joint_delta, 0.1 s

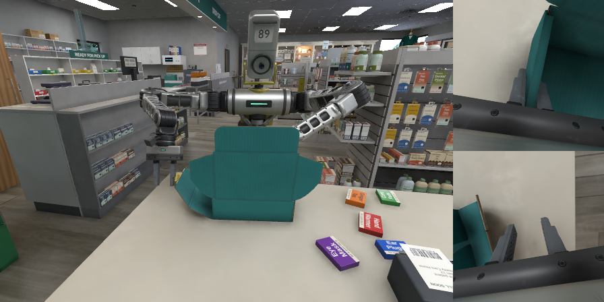R joints 102 61 -107 98 -97 67 -143, 523 -321 92, 34 1 -94, 3 -100 0, 40. L joints 105 22 -125 102 65 -56 94, 513 88 26, 48 2 -88, 3 -100 0, 10. Torso joints 338. Base. Camera 1166 -60 446, -93 -8 -35, -8 100 0

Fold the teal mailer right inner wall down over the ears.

R491472509510500494541515 L481493488499456508534499 T499 B500500500
